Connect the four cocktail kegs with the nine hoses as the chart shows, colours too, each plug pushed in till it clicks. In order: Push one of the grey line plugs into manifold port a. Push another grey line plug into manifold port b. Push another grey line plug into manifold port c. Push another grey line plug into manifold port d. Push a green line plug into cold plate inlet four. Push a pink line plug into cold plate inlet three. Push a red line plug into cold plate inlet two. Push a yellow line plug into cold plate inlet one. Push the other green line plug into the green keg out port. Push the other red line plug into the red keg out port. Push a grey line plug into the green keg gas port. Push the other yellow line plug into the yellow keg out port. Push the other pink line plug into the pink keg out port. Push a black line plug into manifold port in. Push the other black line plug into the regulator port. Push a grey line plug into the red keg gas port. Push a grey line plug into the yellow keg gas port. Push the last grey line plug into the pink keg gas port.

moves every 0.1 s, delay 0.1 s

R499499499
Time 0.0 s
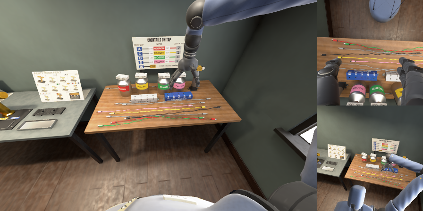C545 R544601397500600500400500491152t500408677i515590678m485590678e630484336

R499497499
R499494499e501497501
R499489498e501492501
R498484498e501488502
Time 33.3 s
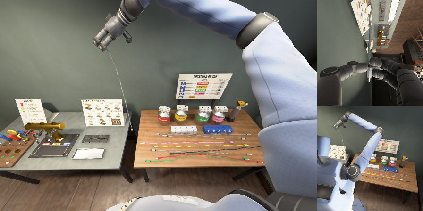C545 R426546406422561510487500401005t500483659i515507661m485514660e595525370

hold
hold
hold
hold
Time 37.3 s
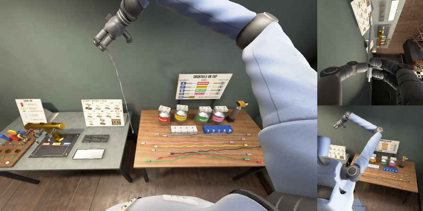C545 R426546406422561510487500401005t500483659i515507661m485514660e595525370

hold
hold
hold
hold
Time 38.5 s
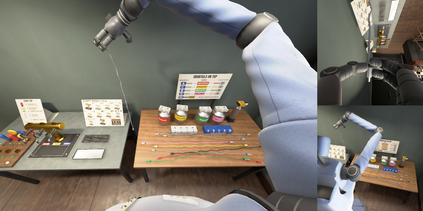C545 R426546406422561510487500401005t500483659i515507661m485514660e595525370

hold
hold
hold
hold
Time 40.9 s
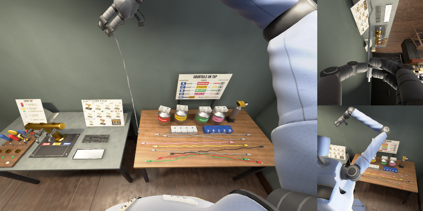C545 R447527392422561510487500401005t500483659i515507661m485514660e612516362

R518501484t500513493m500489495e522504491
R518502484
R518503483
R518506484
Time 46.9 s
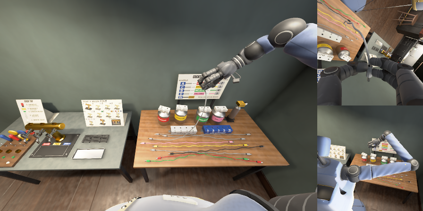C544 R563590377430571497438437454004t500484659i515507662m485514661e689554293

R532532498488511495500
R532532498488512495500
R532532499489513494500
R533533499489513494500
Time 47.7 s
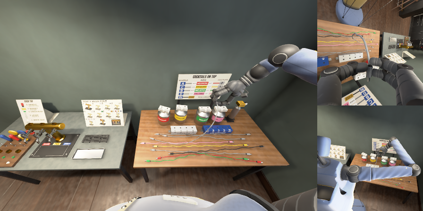C544 R594623377440580496420440506004t500484659i515507662m485514661e693559282

R532532499491514493500
R533532498492514493500e503501491
R533532498492514493500e501501492
R532531498493515493500e503502493
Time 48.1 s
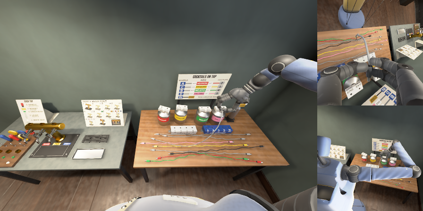C545 R609638377446584496419450531004t500484659i515507662m485514661e694560278

R531532499493515493500e501504494
R532532499493514493500e500502496
R532532499494514493500e501504498
R532532499495515493500e502503496
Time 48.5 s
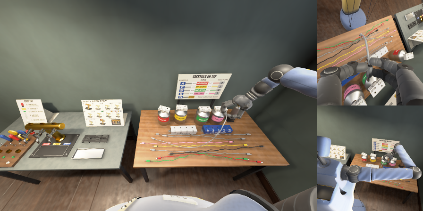C544 R624653378454589497424462553004t500484659i515507662m485514661e695561276

R532533498495515492500e500505497
R533531498495514492500e500505500
R532532498495514493500
R532532499496515493500
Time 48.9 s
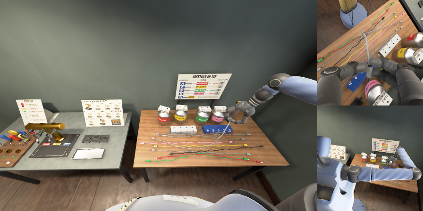C544 R639668378462593498435475571004t500484659i515507662m485514661e695563275

R532532499497514493500
R532532499497514493500
R532532499497514493500
R532533499498513492500
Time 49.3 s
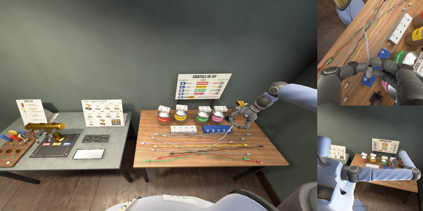C544 R652681378470595500448484584004t500484659i515507662m485514661e695565275

R532532499498513492500
R531532499498513493500
R531532499498512493500
R532532499499512493500
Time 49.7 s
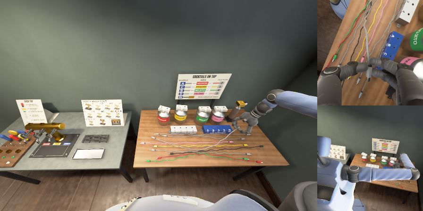C544 R668698378481598500466493594004t500484659i515507662m485514661e694568277

R532532498499512493500
R531532499499511493500e494509514
R531533499499511493500
R531532500500510493500
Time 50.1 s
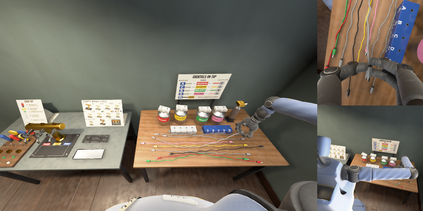C544 R681712378489599500481498598004t500484659i515507662m485514661e692573282

R529532499500509493500
R527530499500509494500t500514492i500486491m500488493
R521525499500506496500t500511494i500488493m500490495
R516517499501504497500t500509495i500490494m500492496
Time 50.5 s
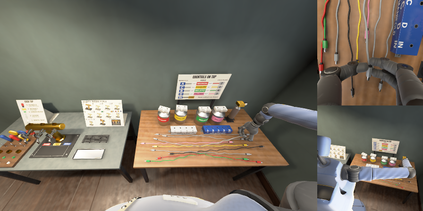C545 R696729378498600499497501600003t500484658i515507662m485514660e689579287

R508508499t500507497i500492495m500494497
Rt500505498i500493496m500495498
hold
Rt500504498i500494496m500496498
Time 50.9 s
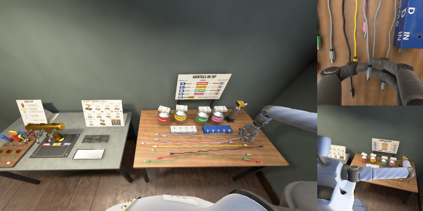C545 R699733378500600500499500600005t500483659i515507663m485514661e688582289

Rt500505497i500493495
Rt500506497m500495497
Ri500492495m500494497
hold
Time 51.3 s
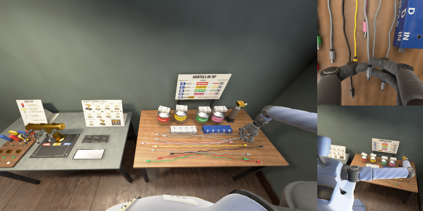C545 R699733379500600500499500600006t500483659i515508663m485514661e688582289

Rt500508496i500491495
hold
R499498500i500491494m500493496
Rt500509495i500490494
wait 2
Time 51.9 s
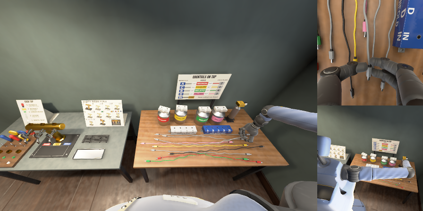C545 R699733379500600500499500600005t500483659i515507662m485514660e688582289

Rt500510495i500489493m500492496
hold
Rt500511494m500491496
hold
Rt500512493i500488492m500490495
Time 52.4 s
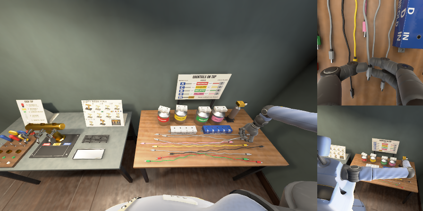C545 R699733379500600500499500600005t500484659i515507662m485514660e688582289

hold
hold
R498497499t500513493i500487492m500489495
B499499500
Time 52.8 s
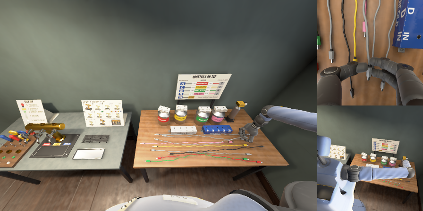C545 R699733379500600500499500600004t500484659i515507662m485514660e688582289

R497498500t500514492i500486491m500488494
R497498501t500512493m500489494 B498498500
R496498502t500510495i500489493m500491496 B497497500
R495497502t500508496i500491494m500493496 B496496500
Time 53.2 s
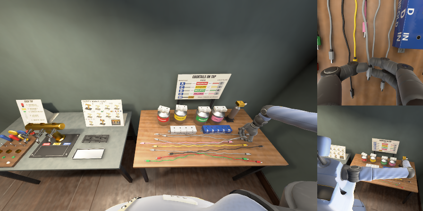C545 R699733379500600500499500600004t500484659i515507662m485514661e688582289

R494498502t500505497i500493495m500495497 B496495500
R493498503t500504498i500494496m500496498 B495495500
R492498505 B494494500
R491497505 B494493500
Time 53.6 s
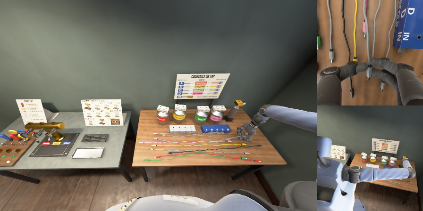C545 R696733381500600500499500600005t500483659i515508662m485514661e687583290

R491498505 B494493500
R491498506t500506497i500492495m500494497e495503513 B493493500
R490498506 B492492500
R490497507t500507496 B492491500
